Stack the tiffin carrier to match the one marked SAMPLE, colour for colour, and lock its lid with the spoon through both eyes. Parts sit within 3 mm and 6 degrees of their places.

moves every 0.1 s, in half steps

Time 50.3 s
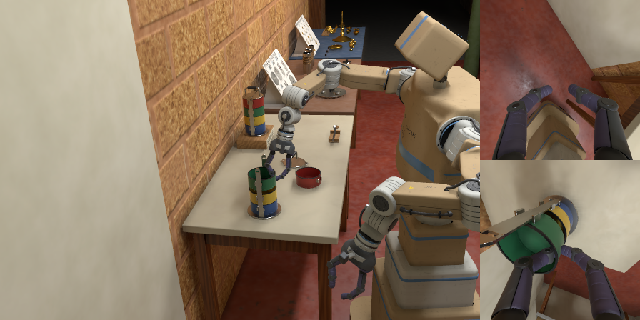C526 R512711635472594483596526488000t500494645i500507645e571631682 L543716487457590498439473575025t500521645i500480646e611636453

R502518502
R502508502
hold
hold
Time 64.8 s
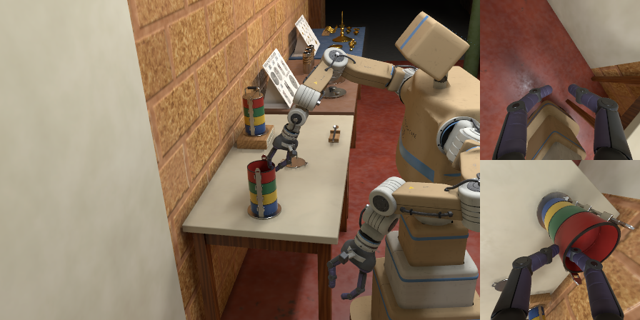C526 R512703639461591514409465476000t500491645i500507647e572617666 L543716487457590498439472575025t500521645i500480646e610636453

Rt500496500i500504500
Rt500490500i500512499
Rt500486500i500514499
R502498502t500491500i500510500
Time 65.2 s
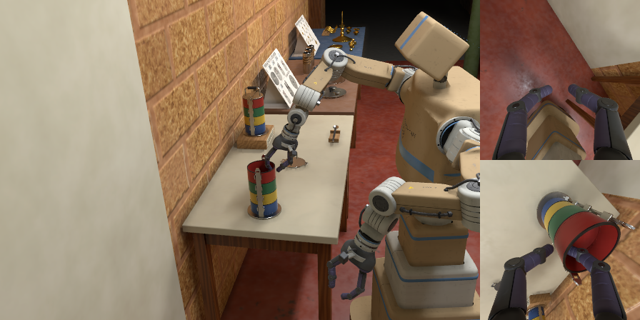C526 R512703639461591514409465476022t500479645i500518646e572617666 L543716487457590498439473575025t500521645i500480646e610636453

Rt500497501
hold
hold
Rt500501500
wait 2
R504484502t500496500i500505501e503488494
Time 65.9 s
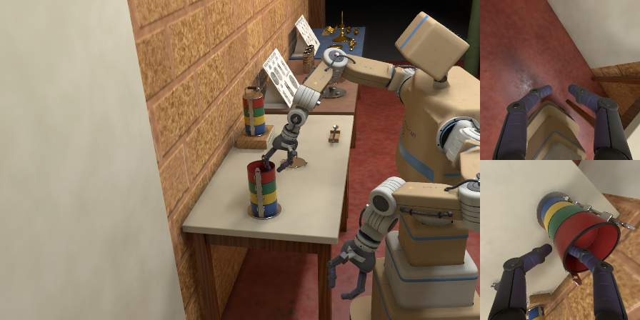C526 R512703639461591514409465476025t500479646i500520646e572617666 L543716487457590498439472575025t500521645i500480646e610636453

R506468501
R520450498t500496500i500504500
R538446498500502500500
R556462520500508500500
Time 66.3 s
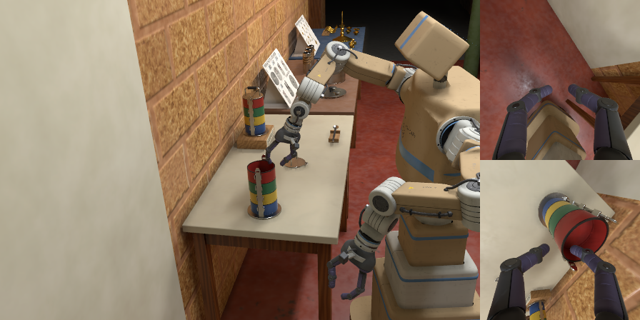C526 R515695638461591514410464477033t500475646i500525647e574610668 L543716487457590498439472575025t500521645i500480646e610636453

R564490549498514498500
R553512581498518496500e513496565
R535526597500520496500e513506567
R525532606500522498500e513516569
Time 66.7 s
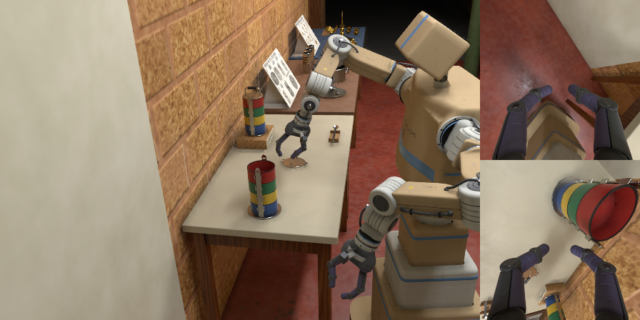C526 R526696653463591517407465488034t500474646i500525646e577609681 L543716488457590498439472575025t500521645i500480646e610636453

R523532604500520498500e515520569
R524530608500522498500e520522570
R523530604500522500500e521524564
R523532604500522500500e525526564
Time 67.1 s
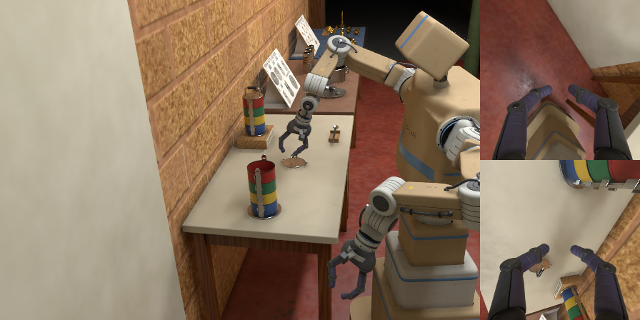C526 R530703674467592522406466502034t500474646i500525646e582613696 L543716487457590498439472575025t500521645i500480646e611636453

R523532604500520500500e527534563
R525530606500520500500e531542565
R525530604500522500500
R523530604502522502500
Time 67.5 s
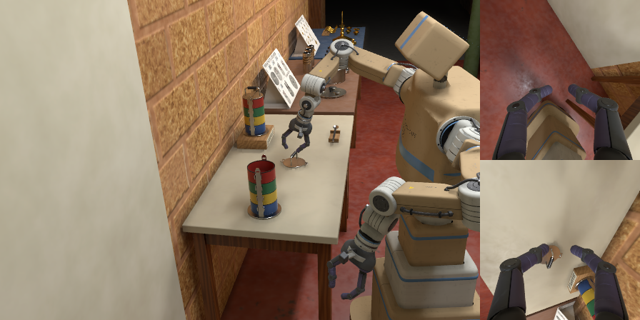C526 R535710696471592526407466516034t500474646i500525646e589620710 L543716487457590498439472575025t500521645i500480646e611636453

R521530602502522502500e538538550
R523530600502520502500e537542546
R520526590502518502500e536536538
R518522578502516502500e531534531
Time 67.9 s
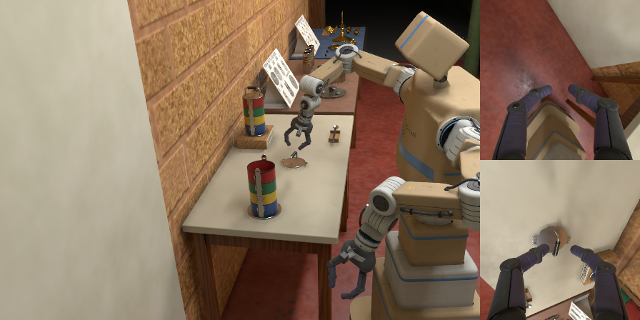C526 R539717716474592531411465529034t500474646i500525646e597628719 L543716488457590498439473575025t500521645i500480646e611636453

R515516561502512502500
R511512543502510502500
R507506529
R505502513
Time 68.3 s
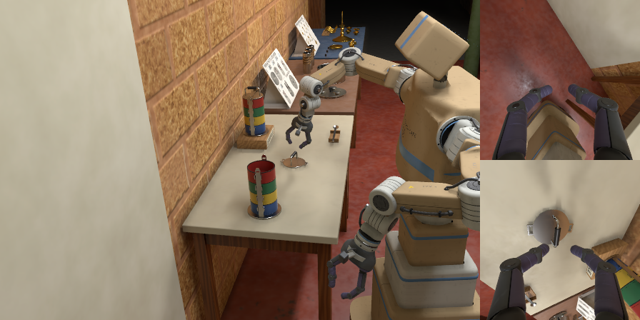C526 R541720726476591534413464535034t500474646i500525646e601632723 L543716488457590498439473575025t500521645i500480646e610636453

hold
hold
R502496500
R502498500
R500506502500502500500
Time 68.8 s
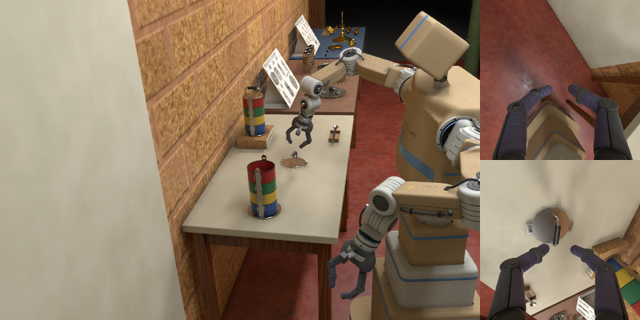C526 R541720727476591534413464535034t500474646i500525646e601632723 L543716488457590498439473575025t500521645i500480646e610636453

R497518506
R493532513e492526497
R494542515
R495542513
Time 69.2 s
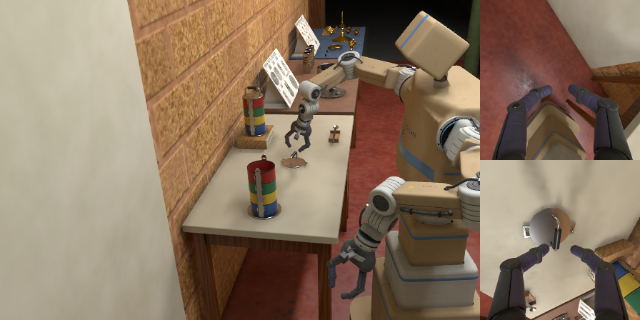C526 R540727729477591534414465536034t500474646i500525646e600636723 L543716488457590498439472575025t500521645i500480646e610636453

R495538509
R498530504
R500520502
hold
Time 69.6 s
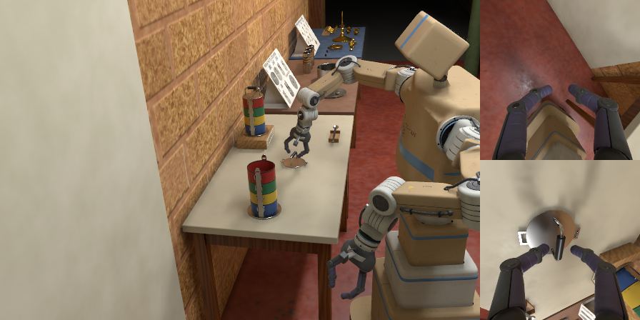C526 R539734730477591534414464536034t500474646i500525646e598640722 L543716488457590498439473575025t500521645i500480646e610636453

R502500500
hold
R502498500498502500500
hold
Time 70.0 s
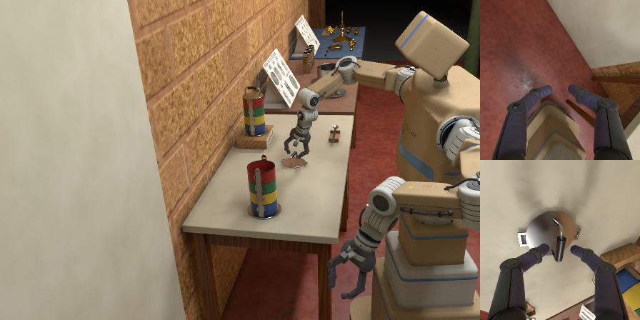C526 R539734730477591534414464537034t500474646i500525646e598640722 L543716488457590498439473575025t500521645i500480646e610636453

R502496500500500500500
Rt500505500i500495500
hold
Rt500506500
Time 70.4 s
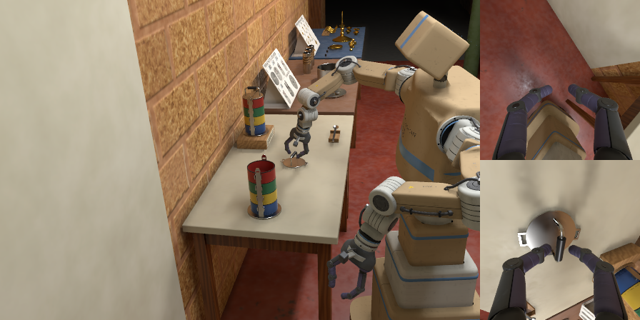C526 R539734730477591534414464536026t500479646i500521646e598640722 L543716488457590498439473575025t500521645i500480646e610636453

Rt500505500i500495500
Rt500505500i500495500
Rt500505500i500495500
Rt500505500i500495500
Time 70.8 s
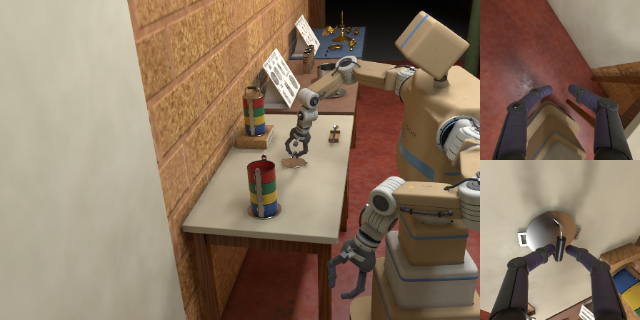C526 R539734730477591534414464536014t500485646i500516646e598640722 L543716488457590498439473575025t500521645i500480646e610636453

Rt500505500i500495500
Rt500501500i500495500
Rt500504498i500495498
Rt500511495i500486493
Rt500517492i500477488
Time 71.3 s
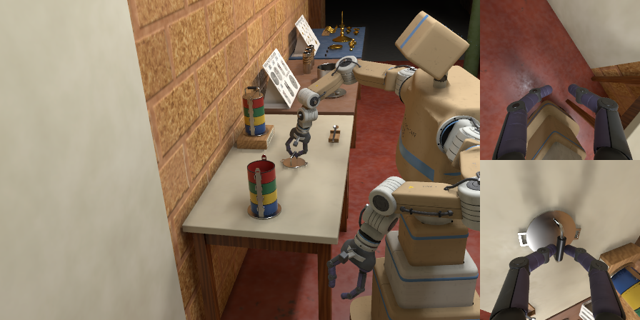C526 R539734730477591534414464536010t500487646i500513646e598640722 L543716488457590498439473575025t500521645i500480646e610636453

Rt500518492i500476488
hold
Rt500517492
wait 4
R502496498
hold
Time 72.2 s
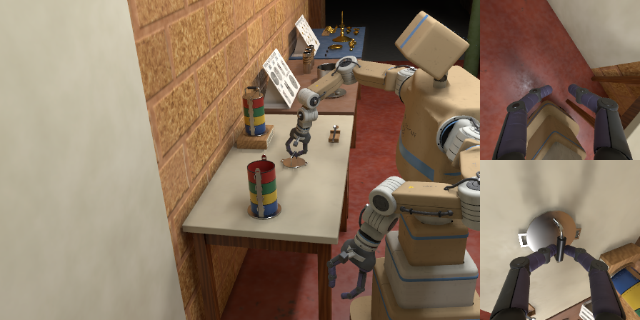C526 R539734730477591534414464536008t500488646i500513646e598640722 L543716488457590498439473575025t500521645i500480646e610636453

hold
hold
R500482500
R500466498500498500500
R494444485500490502500
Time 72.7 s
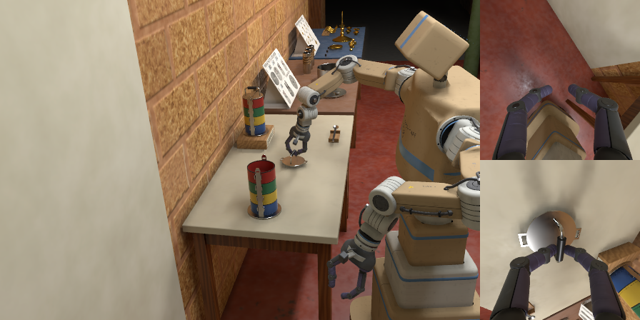C526 R538731730476591534414464536008t500488646i500513646e599639722 L543716488457590498439473575025t500521645i500480646e610636453

R491430469500480500500
R482422448500466500500
R475424432500454500500
R470424423500448500500e491462489
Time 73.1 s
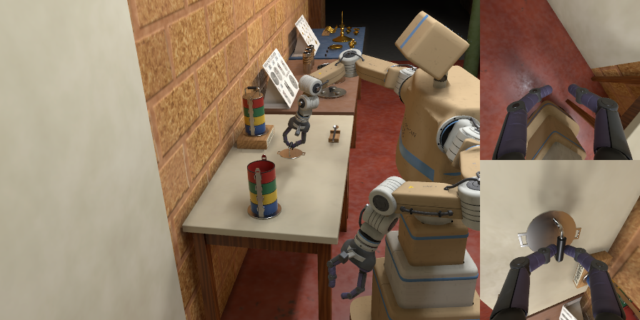C526 R534716720469591528408463516008t500488646i500513646e601632723 L543716488457590498439473575025t500521645i500480646e610636453

R469424419500446498500e488458485
R469424419500446498500e488460483
R469424421500446500500
R469424421500448500500
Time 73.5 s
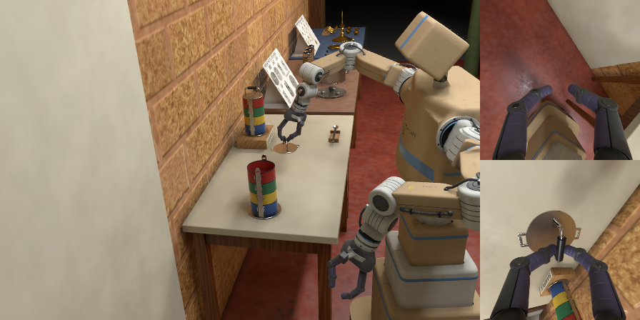C526 R527701703461591514409464479008t500488646i500513646e599624720 L543716488457590498439473575025t500521645i500480646e610636453

R470426423500448500500
R470426423498448500500
R469424421498446500500
R467426421500448500500
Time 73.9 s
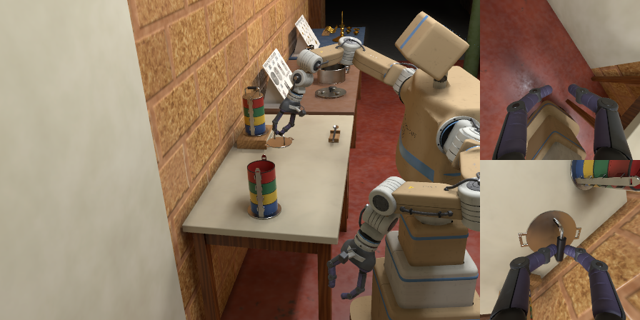C526 R521686686459591498423464447008t500488646i500513646e595617715 L543716488457590498439473575025t500521645i500480646e610636453

R465428417500446500500e468458449
R465444413500448500500e464464442
R464458409498452500500e459476436
R461478402498454500500e452490427
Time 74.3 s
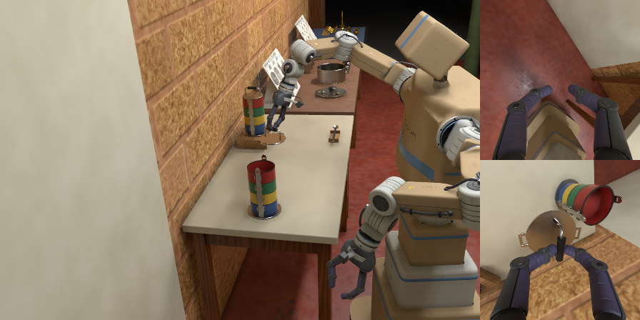C526 R514675670462591485444465425008t500488646i500513646e588610703 L543716487457590498439473575025t500521645i500480646e610636453

R457492400500458502500e449498417
R460504404500462502500e450504413
R464506409498466502500
R470506425498472500500
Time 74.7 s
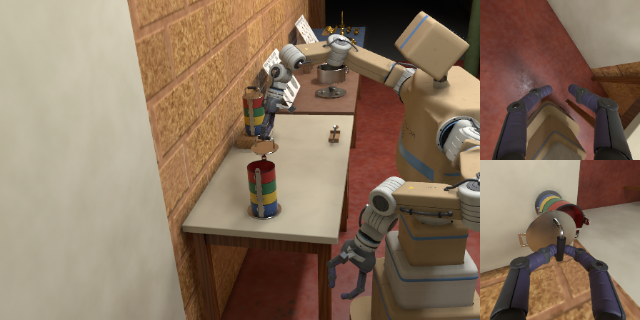C526 R504675647469591473472464411008t500488646i500513646e578610686 L543716487457590498439472575025t500521645i500480646e611636453

R476504442500478502500
R483502458500482502500
R491500473500488502500
R499498488
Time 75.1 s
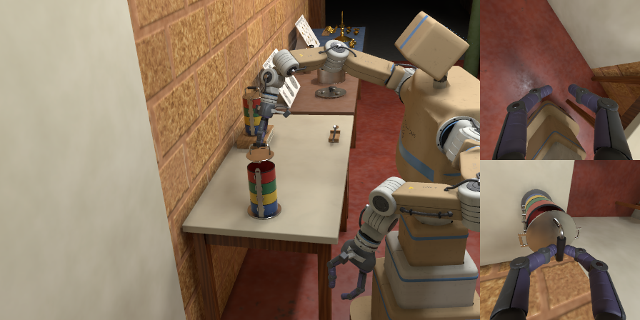C526 R500676637472591470484464408008t500488646i500513646e574612674 L543716487457590498439473575025t500521645i500480646e611636453

hold
hold
hold
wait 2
R505500506
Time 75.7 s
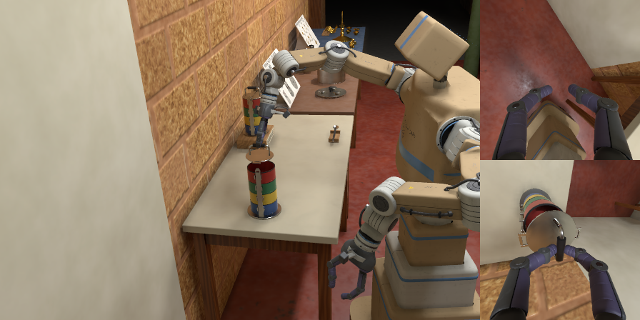C526 R499676636472591470484464408008t500488646i500513646e574612673 L543716487457590498439472575025t500521645i500480646e611636453

hold
hold
hold
R504506502500502500500
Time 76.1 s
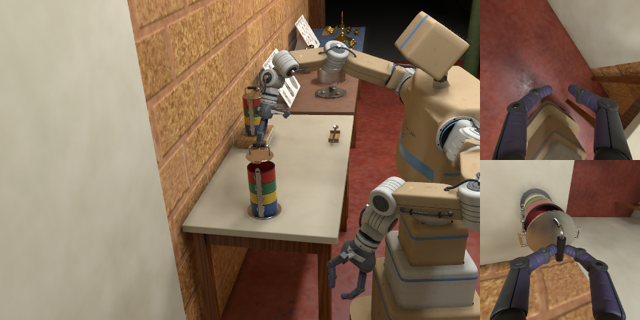C526 R499676637472591470484464408008t500488646i500513646e574612674 L543716487457590498439472575025t500521645i500480646e611636453

R504516502500504498500
R504522504500506498500
R504520502500506498500
R504520502
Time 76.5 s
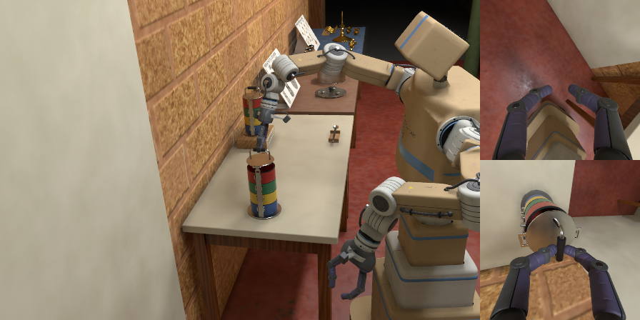C526 R500681637472592471480465409008t500488646i500513646e573614674 L543716487457590498439472575025t500521645i500480646e611636453

R504518502
R504518504
R504518502
R504516502
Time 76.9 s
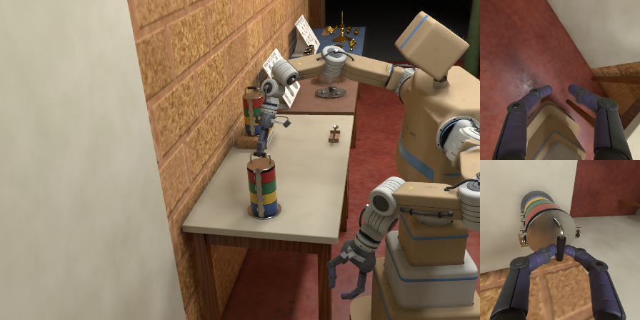C526 R500686637472592471480465409008t500488646i500513646e573617675 L543716487457590498439472575025t500521645i500480646e611636453

R504514502
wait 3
R502500504t500513495i500482492
Rt500504499i500493498
Rt500499500i500501500
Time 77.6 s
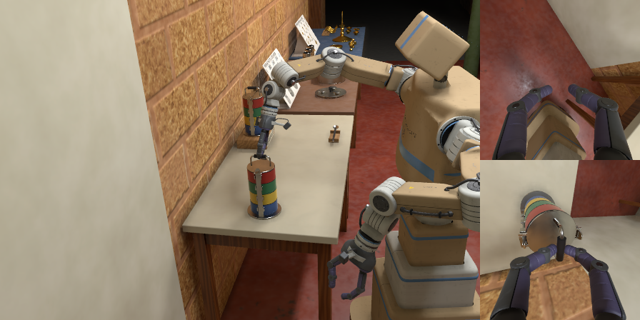C526 R500687637472592471480465409009t500488646i500514646e572618676 L543716487457590498439472575025t500521645i500480646e610636453

Rt500497500i500503500
Rt500495500i500504500
Rt500486500i500511500
Rt500489500i500511500
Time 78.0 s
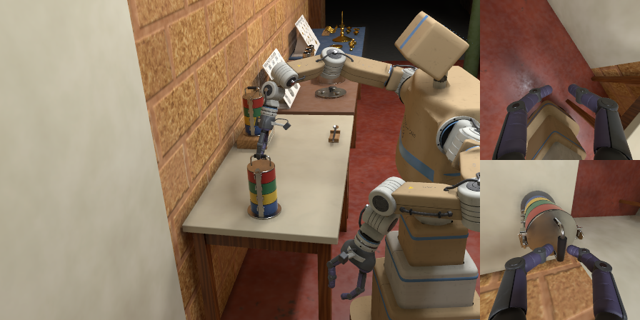C526 R499687637472592471480465409027t500478646i500521647e572618676 L543716487457590498439473575025t500521645i500480646e610636453

Ri500506500
hold
hold
R504498502
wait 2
R504488502
R506476501
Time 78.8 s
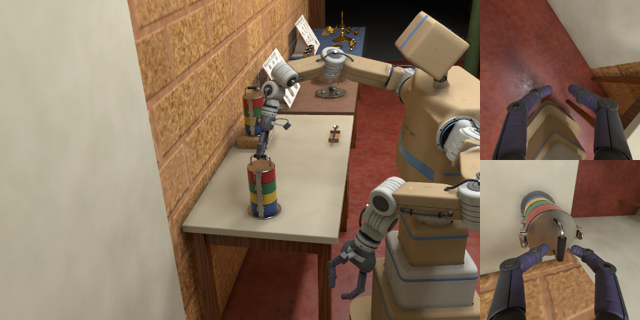C526 R500687637472592471480465409034t500474646i500525646e572618676 L543716487457590498439472575025t500521645i500480646e611636453

R514460500
R520452502
R526454503
R528460503
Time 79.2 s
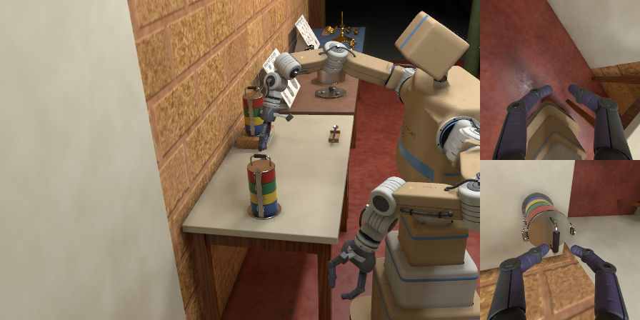C526 R503678637472591471480465409034t500474646i500525646e575613678 L543716487457590498439472575025t500521645i500480646e611636453

R524470501
R518480502500500500500
hold
hold
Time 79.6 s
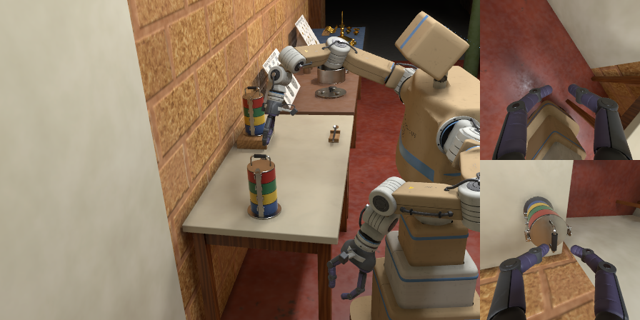C526 R506674637472591471480465409034t500474646i500525646e577610680 L543716487457590498439472575025t500521645i500480646e611636453

hold
R504498502 B500499500
B499494500
B498488500
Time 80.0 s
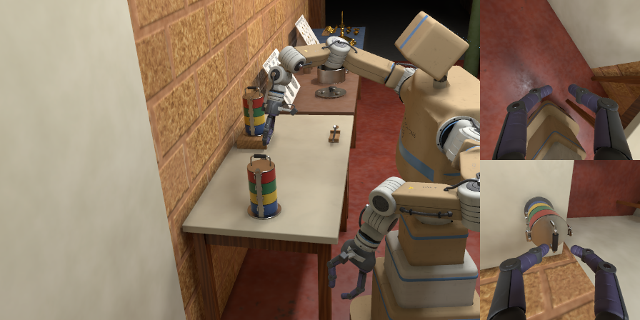C526 R506674638472592471480465408034t500474646i500525646e577610681 L543717489457590498439472574025t500521645i500480646e611636454

B497481500
B497474499
B496467499
B495462499
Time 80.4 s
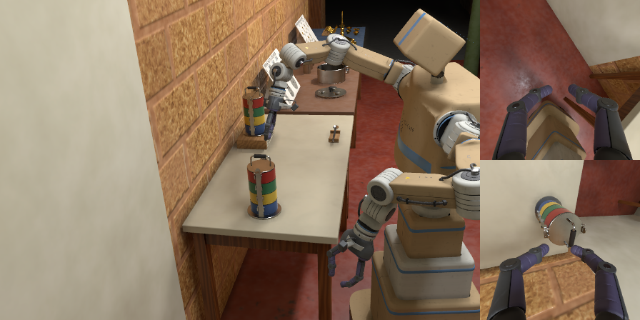C526 R508674650472591471480465409034t500474646i500525646e579610692 L545716501457590498440473575025t500521645i500480646e612636464

B494455499
B493449499
B492444499
B492440499
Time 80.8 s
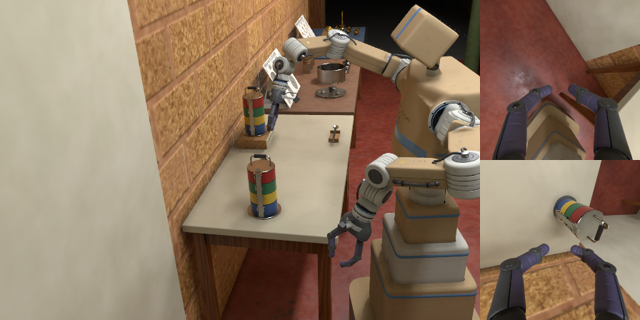C526 R513674672472591471480465409034t500474646i500525646e583610712 L549716522457590498440473575025t500521645i500480646e616636485

B492437498
B491432498
B490430498
B490428498
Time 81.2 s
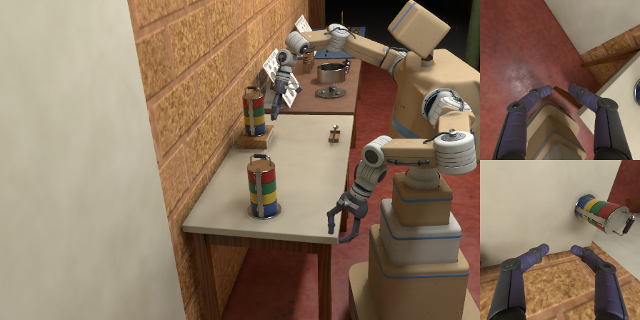C526 R518674700472592471479465409034t500474646i500525646e588610739 L553716551457590499440472575025t500521645i500480646e620636512

B490425499
B490425499
B489423498
B489423498
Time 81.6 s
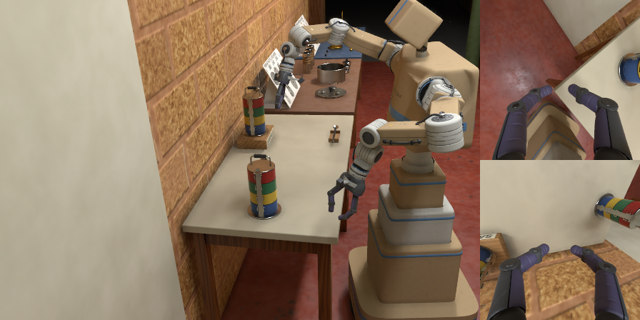C526 R524674732472592471479465409034t500474646i500525646e595610771 L559716582457590499440472575025t500521645i500480646e625636543

B490425498
B490427498
B490429498
B490430499
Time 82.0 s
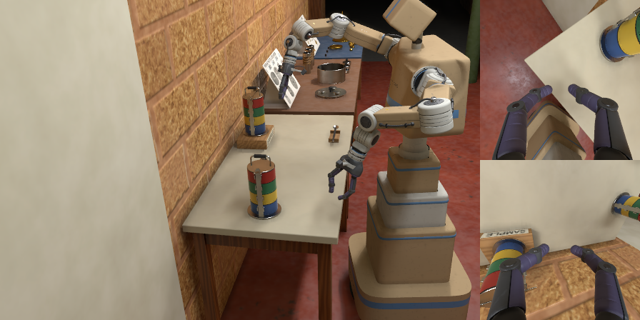C526 R530674762471592472478465409034t500474646i500525646e601610801 L564716612457590499441472576025t500521645i500480646e631636573

B491434499
B492439499
B492443498
B493448498
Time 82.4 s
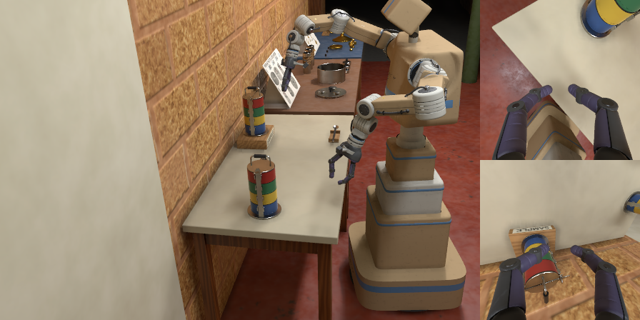C526 R536674788471591472478465409034t500474646i500525646e607610827 L569716638457590499441473576025t500521645i500480646e635636599

B494453499
B494458500
B495464499
B496471499
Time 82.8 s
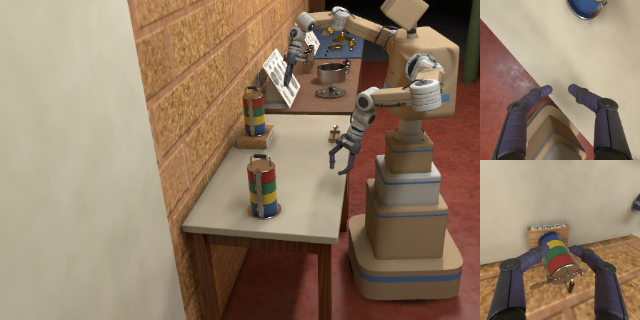C526 R539674803471591472478465409034t500474646i500525646e610610845 L572716653457590499441473576025t500521645i500480646e639636617

B497478500
B498483500
B499491500
hold
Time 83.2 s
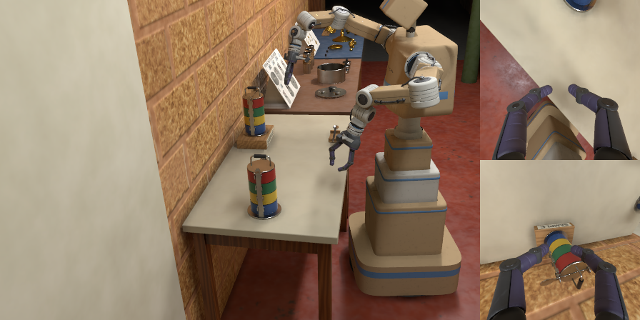C526 R540674811471591471478465409034t500474646i500525646e612610852 L573716661457590499441473576025t500521645i500480646e640636624

hold
hold
hold
hold
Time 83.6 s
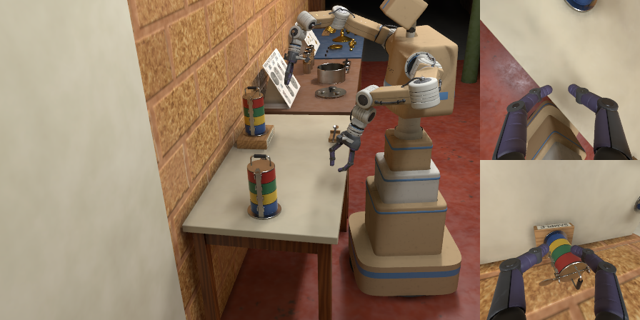C526 R540674810471591472478465409034t500474646i500525646e612610852 L573716660457590499441472576025t500521645i500480646e640636624

R514508502500492502500t500503500i500497500
R526518499503482504500t500505499i500494499
R542534498507470505500t500503500i500497500
R556548497509458509500t500505499i500492498
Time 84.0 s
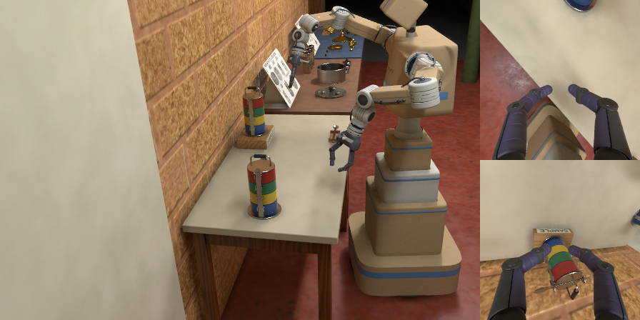C526 R546680810473592471493468406026t500478646i500521646e613611857 L573716660457590499441472576025t500521645i500480646e640636624

R570562495510448511500t500499500i500501500
R580570493510442511500i500502501
R584572495510438513500t500498501
R586574495510436513500
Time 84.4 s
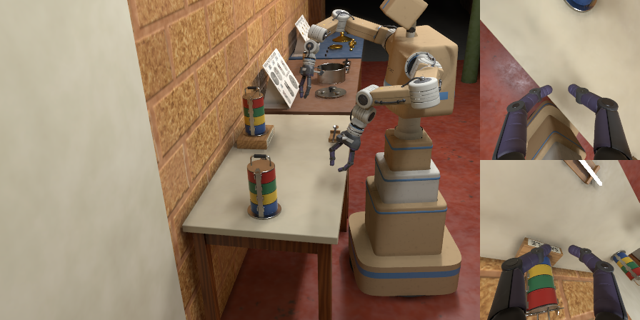C526 R560692808477592468530475408027t500477646i500521647e616617868 L573716660457590499441472576025t500521645i500480646e640636624

R584574493508436513500e510528533
R582574493506438513500e507530525
R584574493506438515500e508534527
R582572495506438515500e505538524
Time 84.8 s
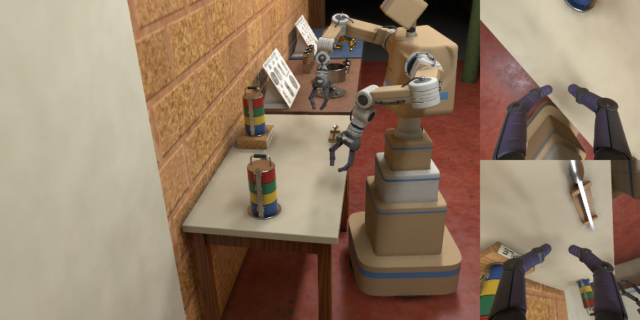C526 R579710806483591463573487433028t500478646i500522647e618623874 L573716660457590499441472576025t500521645i500480646e640636624

R578568496504442516500e504538518
R572564494502446516500e502538512
R562556496502454514500
R550542497501462510500
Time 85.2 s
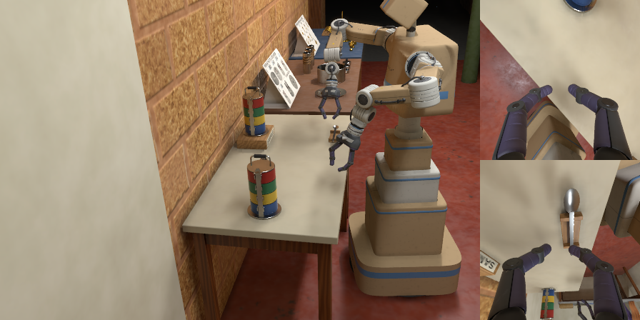C526 R593723805488591460593497464028t500478646i500522647e619631877 L573716660457590499441472576025t500521645i500480646e640635624

R538532499501472508500
R524518499501482506500
R514508500
hold
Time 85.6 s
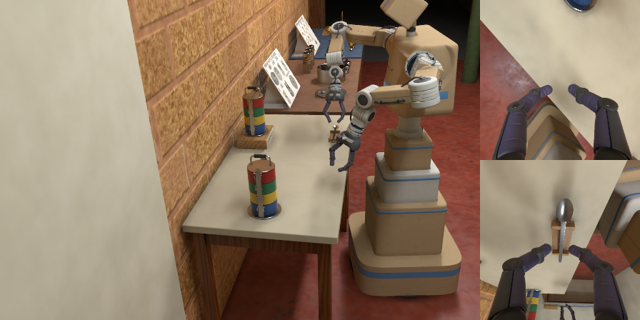C526 R597727804489591459597500475028t500478646i500522647e619634878 L573716660457590499441472576025t500521645i500480646e640635624

hold
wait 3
R500498502
R498496502
hold
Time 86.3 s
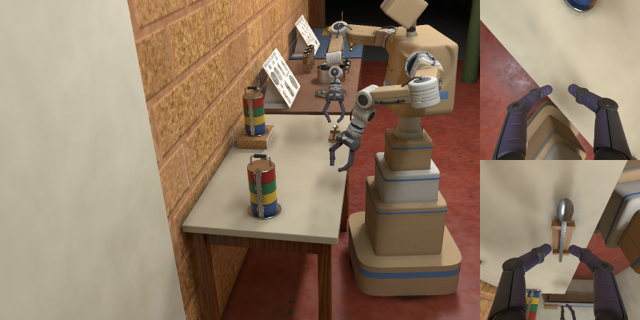C526 R597727804489591459597500475028t500478646i500522647e619634878 L573716660457590499441472576025t500521645i500480646e640635624

hold
hold
R504508497
R505518493
R505528489
